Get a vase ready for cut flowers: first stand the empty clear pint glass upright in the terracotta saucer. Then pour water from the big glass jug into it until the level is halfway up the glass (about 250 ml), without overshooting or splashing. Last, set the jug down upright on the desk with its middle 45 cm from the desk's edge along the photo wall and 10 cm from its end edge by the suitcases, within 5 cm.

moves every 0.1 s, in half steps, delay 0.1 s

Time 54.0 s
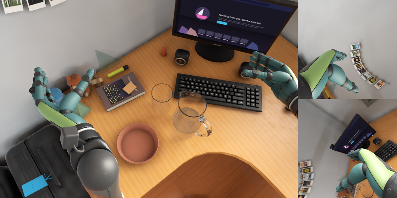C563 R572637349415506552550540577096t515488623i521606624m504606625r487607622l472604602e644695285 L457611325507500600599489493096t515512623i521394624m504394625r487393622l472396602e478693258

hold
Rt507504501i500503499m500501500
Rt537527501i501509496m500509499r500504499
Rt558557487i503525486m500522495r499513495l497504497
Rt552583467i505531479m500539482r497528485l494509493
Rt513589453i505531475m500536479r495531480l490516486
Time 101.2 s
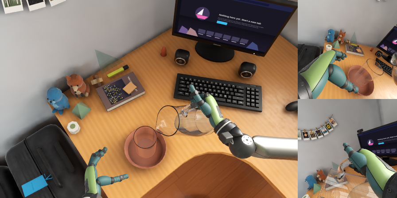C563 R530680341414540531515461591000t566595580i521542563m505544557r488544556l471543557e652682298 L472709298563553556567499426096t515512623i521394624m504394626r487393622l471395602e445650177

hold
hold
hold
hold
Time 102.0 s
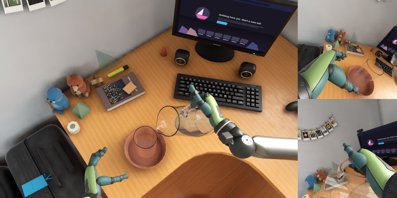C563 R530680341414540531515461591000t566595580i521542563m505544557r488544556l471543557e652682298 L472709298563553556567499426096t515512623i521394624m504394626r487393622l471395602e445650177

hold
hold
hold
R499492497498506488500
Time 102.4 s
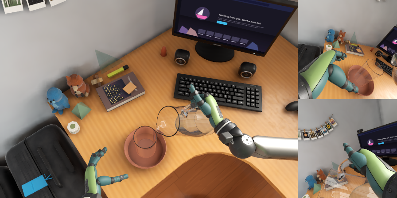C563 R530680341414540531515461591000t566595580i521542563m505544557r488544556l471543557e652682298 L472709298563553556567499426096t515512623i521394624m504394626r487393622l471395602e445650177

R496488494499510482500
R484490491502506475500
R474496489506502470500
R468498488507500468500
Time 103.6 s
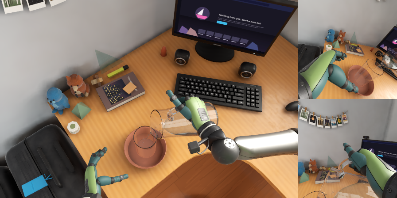C563 R520679337436565541501447585000t566595579i522543563m505544557r488544556l471543557e634677308 L472709298563553556567499426096t515512623i521394624m504394626r488393622l471395602e445650177

R496490498500500489500
R498492499499500491500
R499492497499500491500
R499494497499500491500
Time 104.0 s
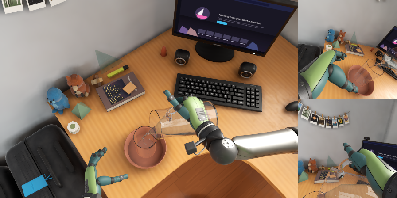C563 R519679337438566542500446584000t566595579i522543563m505544557r488544556l471543557e633677309 L472709298563553556567499426096t515512623i521394624m504394626r488393622l471395602e445650177

R499492497499500491500
R501492498499500491500
R501492498499500491500
R499492497499500491500
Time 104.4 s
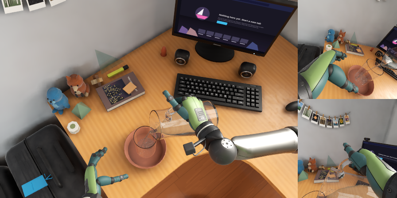C563 R518678337439567542499446584000t566595579i522543563m505544557r488544556l471543557e632676309 L472709298563553556567499426096t515512623i521394624m504394626r487393622l471395602e445650177

R499492497499500491500
R501492498499500491500
R500492500499500491500
R498492499499500491500
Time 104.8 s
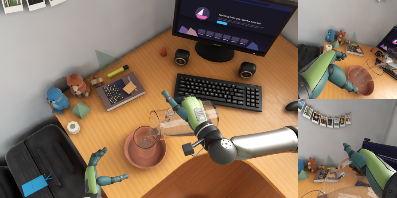C563 R518678337440568543497445584000t566595579i522543563m505544557r488544556l471543557e631676310 L472709298563553556567499426096t515512623i521394624m504394626r488393622l471395602e445650177

hold
R499494497499500491500
R499492497
R499492497499500491500
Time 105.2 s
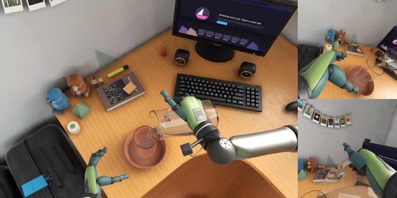C563 R518678337441568543497445583000t566595579i522543563m505544557r488544556l471543557e631675310 L472709298563553556567499426096t515512623i521394624m504394626r487393622l471395602e445650177

R499492497
R499494497498500490500
R499494497
R501492498
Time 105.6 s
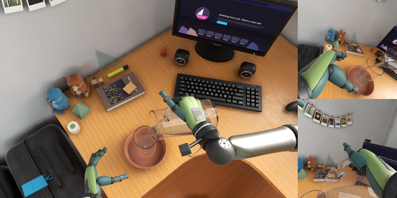C563 R517677337443570543495445583000t566595579i522543563m505544557r488544556l471543557e629675311 L472709298563553556567499426096t515512623i521394624m504394626r487393622l471395602e445650177

hold
R503494499501500494500
hold
hold
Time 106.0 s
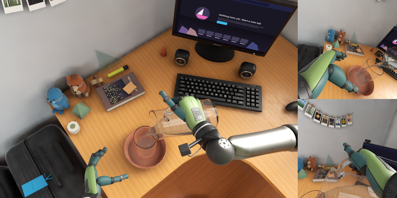C563 R517677337443569543495444583000t566595579i522543563m505544557r488544556l471543557e629675311 L472709298563553556567499426096t515512623i521394624m504394626r487393622l471395602e445650177

R501494498
hold
hold
hold
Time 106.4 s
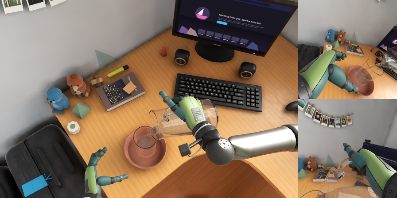C563 R517677337443569543495444583000t566595579i522543563m505544557r488544556l471543557e629675311 L472709298563553556567499426096t515512623i521394624m504394626r487393622l471395602e445650177

hold
hold
hold
hold
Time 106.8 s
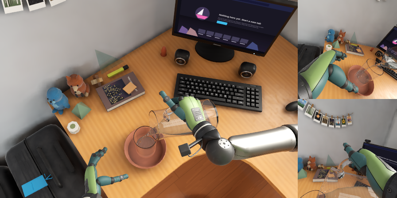C563 R517677337443569543495444583000t566595579i522543563m505544557r488544556l471543557e629675311 L472709298563553556567499426096t515512623i521394624m504394626r487393622l471395602e445650177

R501494498499500493500
R499494497499500491500
hold
hold
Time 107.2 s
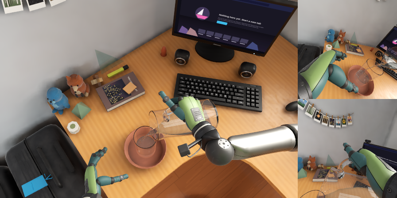C563 R517677336443570543495444583000t566595579i522543563m505544557r488544556l471543557e629674311 L472709298563553556567499426096t515512623i521394624m504394626r487393622l471395602e445650177

R500492500499500491500
hold
R499492497
hold
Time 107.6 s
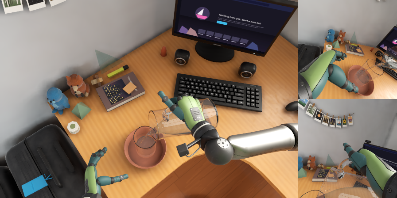C563 R516677336444571544494444583000t566595579i522543563m505544557r488544556l471543557e628674311 L472709298563553556567499426096t515512623i521394624m504394626r487393622l471395602e445650177

R501494498499500493500
R501494498499500491500
R499494497
R499494497
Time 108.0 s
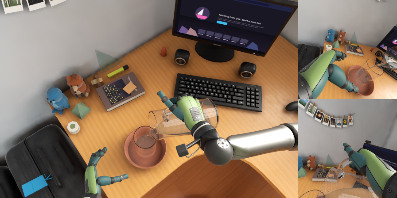C563 R516677336445571544493444582000t566595579i522543563m505544557r488544556l471543557e628674311 L472709298563553556567499426096t515512623i521394624m504394626r487393622l471395602e445650177

hold
hold
hold
hold
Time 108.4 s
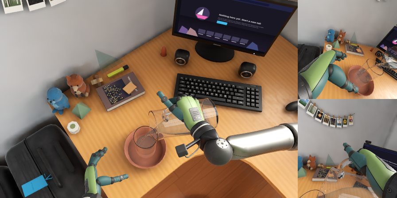C563 R516677336445571544493444582000t566595579i522543563m505544557r488544556l471543557e627674311 L472709298563553556567499426096t515512623i521394624m504394626r487393622l471395602e445650177

hold
hold
R499492497499500491500
R497492497500500489500
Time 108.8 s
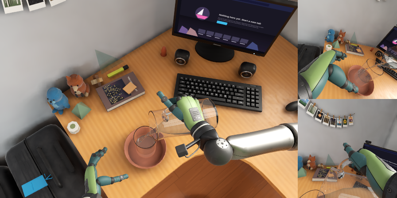C563 R516677336445571544493444582000t566595579i522543563m505544557r488544556l471543557e627674311 L472709298563553556567499426096t515512623i521394624m504394626r487393622l471395602e445650177

R496492498500500489500
R496494498500500489500
hold
R501494498
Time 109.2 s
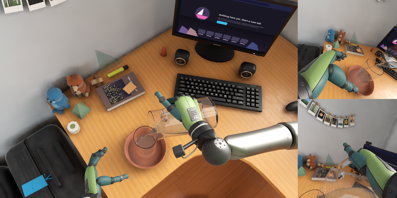C563 R515676336448573545491443582000t566595579i522543563m505544557r488544556l471543557e626673312 L472709298563553556567499426096t515512623i521394624m504394626r487393622l471395602e445650177

hold
R501494498
hold
hold
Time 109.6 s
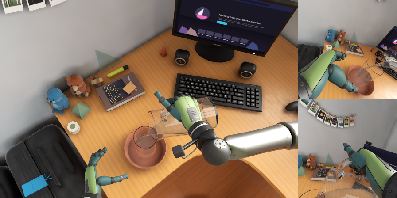C563 R515676336448573545491443582000t566595579i522543563m505544557r488544556l471543557e625673312 L472709298563553556567499426096t515512623i521394624m504394626r487393622l471395602e445650177

hold
hold
hold
hold
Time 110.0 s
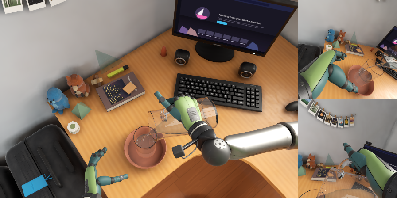C563 R515676336448573545491443582000t566595579i522543563m505544557r488544556l471543557e625673312 L472709298563553556567499426096t515512623i521394624m504394626r487393622l471395602e445650177

hold
R501494498499502493500
R501494498499502491500
hold
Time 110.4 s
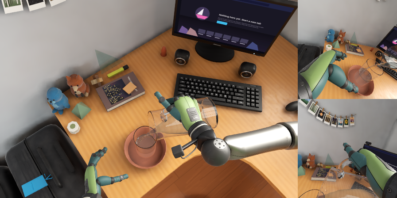C563 R515676336449573545491443582000t566595579i522543563m505544557r488544556l471543557e625673312 L472709298563553556567499426096t515512623i521394624m504394626r487393622l471395602e445650177

hold
hold
hold
hold
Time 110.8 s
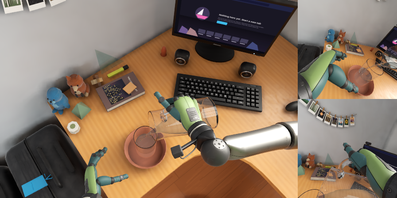C563 R515676336449573545491443582000t566595579i522543563m505544557r488544556l471543557e624673312 L472709298563553556567499426096t515512623i521394624m504394626r488393622l471395602e445650177

hold
R504496500498500499500
R512500503495500507500
R524508506492500514500
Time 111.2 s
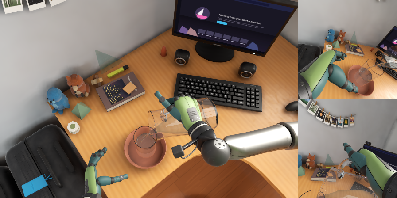C563 R515676336448572545492443582000t566595579i522543563m505544557r488544556l471543557e625673312 L472709298563553556567499426096t515512623i521394624m504394626r487393622l471395602e445650177

R532514507491500522500e552520481
R534516508491500527500e557524474
R529518508489500526500e552520474
R525512507491500520500e541512480
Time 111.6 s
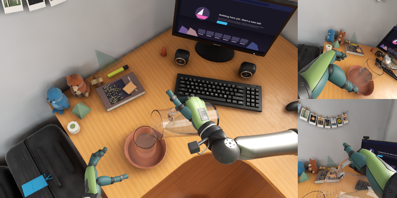C563 R521680338432562539504450586000t566595579i522543563m505544557r488544556l471543557e638679306 L472709298563553556567499426096t515512623i521394624m504394626r487393622l471395602e445650177

R522504505494500515500e532506486
R527502507492500518500e538508482
R537504511489502526500e548510475
R541506511487502529500e550512469
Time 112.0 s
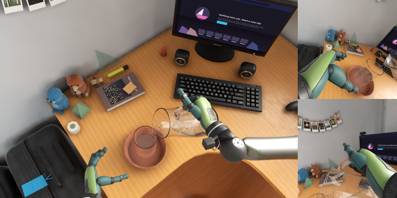C563 R526681340423552537511455588000t566595579i522543563m505544557r488544556l471543557e644681302 L472709298563553556567499426096t515512623i521394624m504394626r487393622l471395602e445650177

R539506510488500532500e547512466
R539506510488500532500e543512466
R540508513488502532500e539512464
R537508516488502532500e532512466
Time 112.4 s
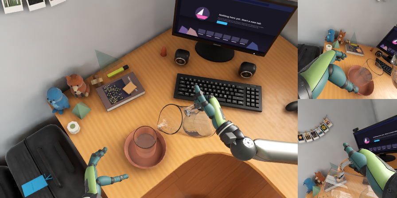C563 R534683342412533533522467592000t566595579i522543563m505544557r488544556l471543557e654685294 L472709298563553556567499426096t515512623i521394624m504394626r487393622l471395602e445650177

R533508520487500531500e524512469
R518508540487498531500e506510481
R503510560486496533500e486512492
R492512575486494533500e468516499
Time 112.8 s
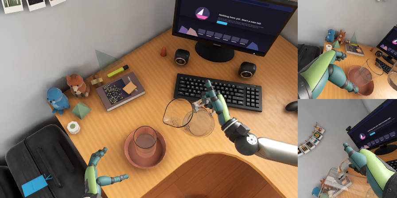C563 R539684349406513530528481594000t566595579i521542563m505544557r488544556l471543556e658688287 L472709298563553556567499426096t515512623i521394624m504394626r487393622l471395602e445650177

R486512583486494533500e452518501
R476512581486494533500e434522502
R467512577486492533500e420522505
R453514565484492532500e416508519
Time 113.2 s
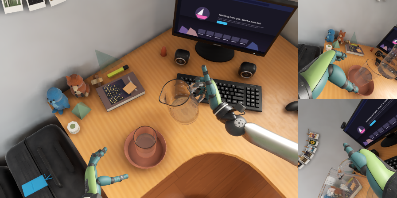C563 R534687368403489524524497597000t566595580i521542563m505544557r488544556l471543556e643695285 L472709298563553556567499426096t515512623i521394624m504394626r487393622l471395602e445650177

R441514557482492532500e421484547
R428510546485492526500
R420508533490490519500
R411506514493490512500
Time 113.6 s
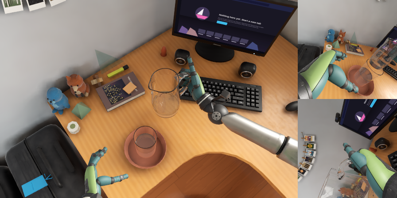C563 R519690378405473518516509598000t566595580i521542563m505544557r488544556l471543556e627689297 L472709298563553556567499426096t515512623i521394624m504394626r487393622l471395602e445650177

R411506499494490504500
R426516490 L501500498502500501500
R447524491496498500500
R469524491
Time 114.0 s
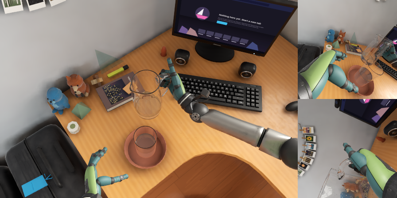C563 R504694376405472513511510599000t566595580i521542563m505544557r488544556l471543556e615685300 L472709298563553557567500426096t515512623i521394624m504394626r487393622l471395602e446651176

R483516495
R494508498
hold
hold
